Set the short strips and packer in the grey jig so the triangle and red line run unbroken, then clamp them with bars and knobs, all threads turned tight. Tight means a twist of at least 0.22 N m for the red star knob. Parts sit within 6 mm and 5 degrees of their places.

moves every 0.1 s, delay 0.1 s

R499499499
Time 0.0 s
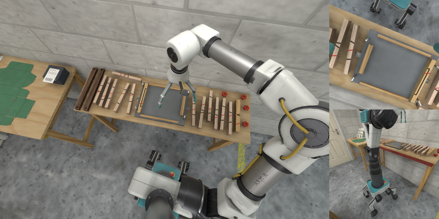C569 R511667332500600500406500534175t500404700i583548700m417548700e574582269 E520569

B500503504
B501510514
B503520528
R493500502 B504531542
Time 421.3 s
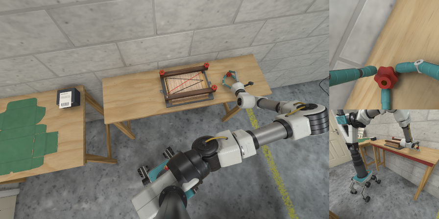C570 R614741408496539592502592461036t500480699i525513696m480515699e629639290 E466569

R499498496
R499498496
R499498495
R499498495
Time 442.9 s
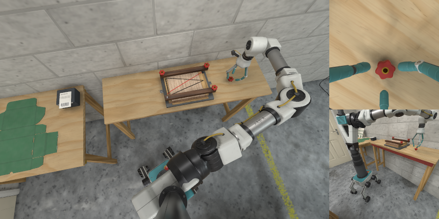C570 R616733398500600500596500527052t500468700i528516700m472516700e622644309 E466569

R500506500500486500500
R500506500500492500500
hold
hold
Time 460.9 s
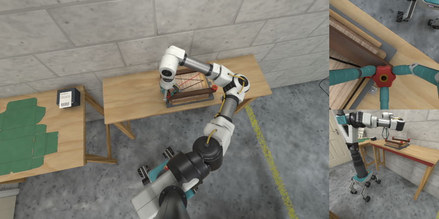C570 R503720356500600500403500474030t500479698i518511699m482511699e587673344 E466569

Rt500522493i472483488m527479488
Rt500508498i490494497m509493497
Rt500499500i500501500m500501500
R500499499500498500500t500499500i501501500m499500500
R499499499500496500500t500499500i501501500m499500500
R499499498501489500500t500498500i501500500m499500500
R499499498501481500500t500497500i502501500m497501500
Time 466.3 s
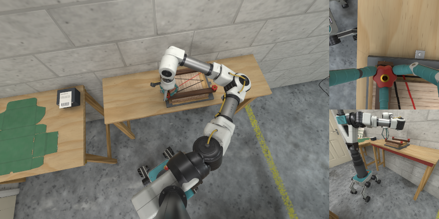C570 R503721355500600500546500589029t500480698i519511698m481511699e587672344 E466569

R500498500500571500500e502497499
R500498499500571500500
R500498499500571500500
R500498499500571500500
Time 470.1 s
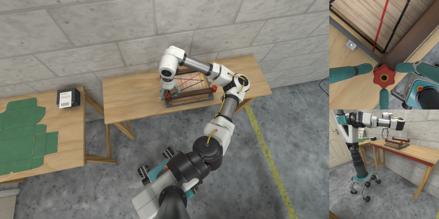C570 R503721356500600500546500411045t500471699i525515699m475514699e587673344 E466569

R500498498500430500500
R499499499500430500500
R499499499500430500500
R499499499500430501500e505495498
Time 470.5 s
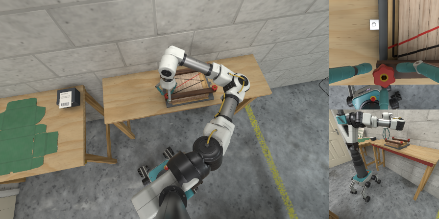C570 R503721356501600500597499477046t500471699i525515699m475514699e587672344 E466569

R500499498500430501500
R500498498500430500500
R500498498500430500500
R500499499500430500500
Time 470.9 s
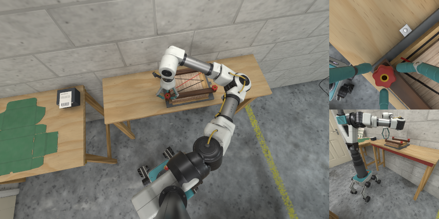C570 R503720356500600500582500558046t500471699i525515699m475514699e588671344 E466569

R500499499500430500500
R500499499500430500500
R500498498500429500500
R499499498500429500500
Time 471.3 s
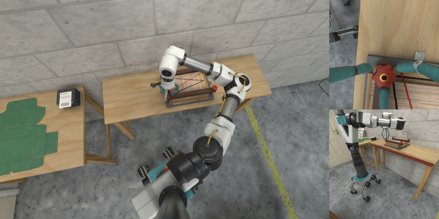C570 R503720356500600500499500600046t500471699i525515699m475514699e588671344 E466569

R500499498500430500500
R500499499500434500500
R500498499500454500500
R499498499500476500500
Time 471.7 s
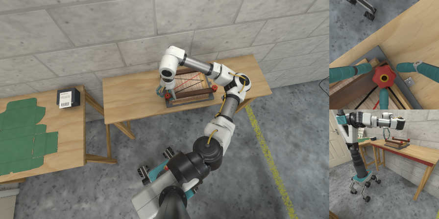C570 R503720356500600500434500575046t500471699i525515699m475514699e588671344 E466569

hold
hold
hold
R500499498t500502500i498499500m502499500
Rt500505500i497498500m504498500
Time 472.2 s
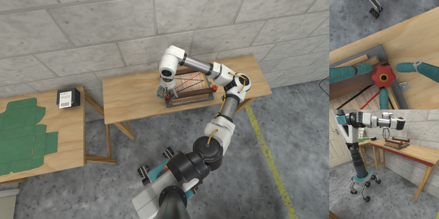C570 R503720356500600500425500566045t500471699i525515699m475514699e588671344 E466569

Ri497498500
R500499499500501500500t500505500i497498500m504498500
R500499499500502500500t500505500i497498500m504498500
R499499499500503500500t500499500i497498500
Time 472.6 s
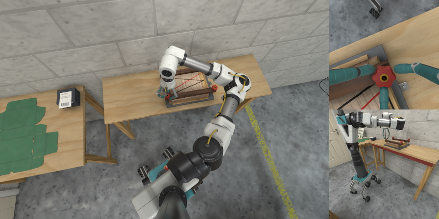C570 R503720356500600500426500567035t500476700i521512699m479512699e588671344 E466569

R499499499501507500500t500499500i496498500m499500500
R499499499501514500500t500510497i490494497m510494497
R500499498500533500500t500529490i470484487m531482486e504496498
R500499498500552500500t500534487i462480482m539477481
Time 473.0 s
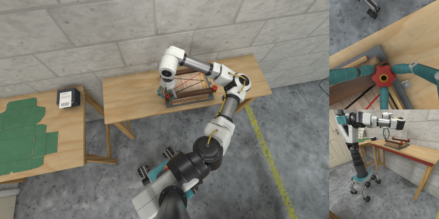C570 R503721356500600500439500579031t500478699i520510699m481512699e588671344 E466569

R500498499500565500500i462481482m537476481
R499498499500569500500t500530489m536474482
R499498499500571500500i461482482
R500498499500571500500t500532487i459481480m539473479
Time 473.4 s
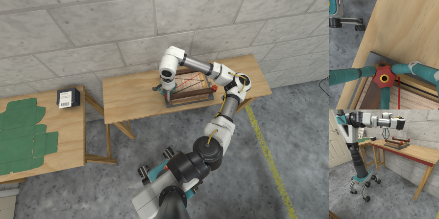C570 R503721356500600500515500599030t500479698i519509699m482512699e588671344 E466569

R500498499500571500500t500530489i461483482m536474481
R500498499500571500500
R500498499500571500500t500534486i456481478m541471477
R500498498500571500500t500538484i451478474m546468473
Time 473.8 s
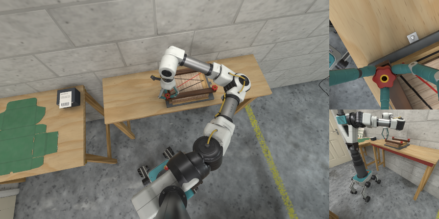C570 R503721356500600500585500553030t500479698i519509698m482512699e588672344 E466569

R500498498500571500500t500542481i447475469m550466468
R500498498500571500500i447476470e504498498
R500498498500571500500
R500498497500570500500t500541482m550465468
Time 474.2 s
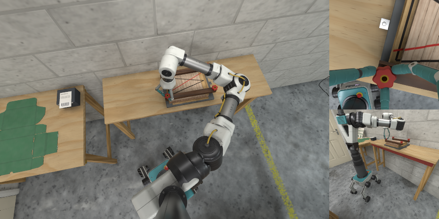C570 R503721356500600500595500470029t500480698i519510698m481512699e588672344 E466569

R500498497500570500500
R500498497500571500500
R500498497500571500500
R499498497500571500500
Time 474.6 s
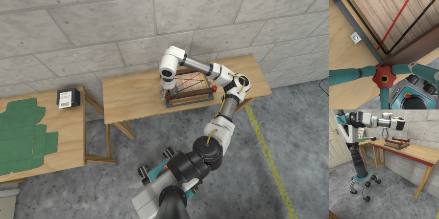C570 R503721356500600500540500408029t500480698i518509698m481512699e588673344 E466569

R499498497500571500500i447477470
R499498497500571500500
R498498497500570500500e502498499
R498498498500570500500
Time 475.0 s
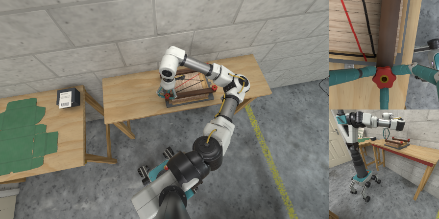C570 R503721356500600500456500410029t500480698i518510698m481511699e587673343 E466569

R498498498500571500500
R498498498500567500500
R498498498500547500500
R498498499500524500500
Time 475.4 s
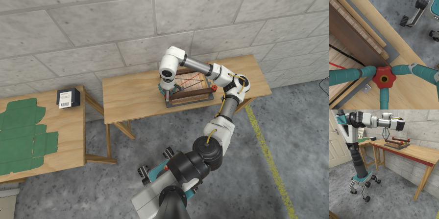C570 R503721355500600500408500461029t500480698i518510698m481511699e587673344 E466569

Ri447477469
hold
hold
Rt500531488i459481480m540473479
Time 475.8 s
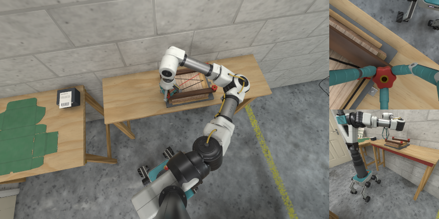C570 R503721356500600500404500473029t500480698i518510698m481511699e587673344 E466569

R498498499501499500500t500511497i485494495m514490495
R498498499501497500500t500499500i500501500m500500501
R498498499500495500500t500499500i501501500m499500500
R498498499500489500500t500499500i501501500m499501500
R499498499500480500500t500499500i501501500m499501500
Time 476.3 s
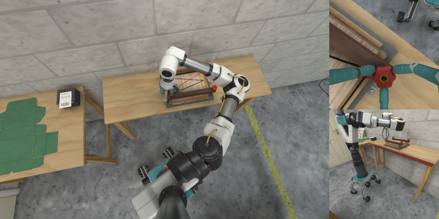C570 R503721356500600500405500468035t500476698i520511699m479512699e587673344 E466569

R499498499500463500500t500498500i502502500m497502500
R499499499500446500500t500499499i502501500
R499499499500435500500
R500499498501430500500t500498500i502501500
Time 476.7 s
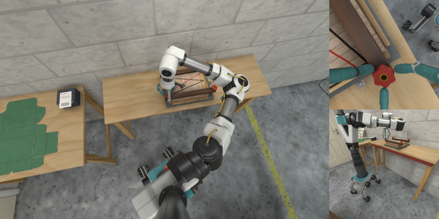C570 R503721356500600500429500429040t500474698i522513699m476514699e587673344 E466569

R500498498501429500500t500498501i502501500
R500499498501429500500t500498501m499500500
R500499499500430500500i501501500
R500499499500430500500t500499501i501501501e503494499
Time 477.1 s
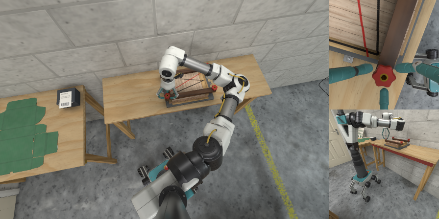C570 R503721356500600500507500400043t500472699i524514699m475514699e587673344 E466569

R500498499500429500500
R499498498501429500500
R500498498500429500500
R500499498500430500500
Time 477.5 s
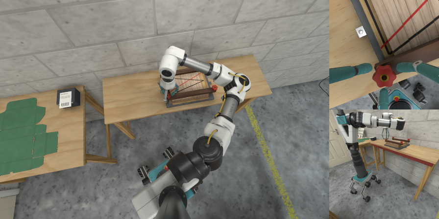C570 R503721356500600500586500449045t500471700i525515700m475514699e588672344 E466569

R500499499500430500500
R499499499500429500500
R499498498500429500500
R500498498500429500500
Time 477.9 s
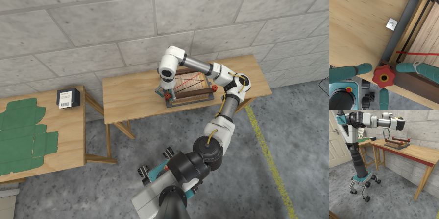C570 R503721356500600500598500522045t500471700i525515700m475514699e588672344 E466569

R500499498500429500500
R500499499500429500500
R499499499500430500500
R499499499500430500500
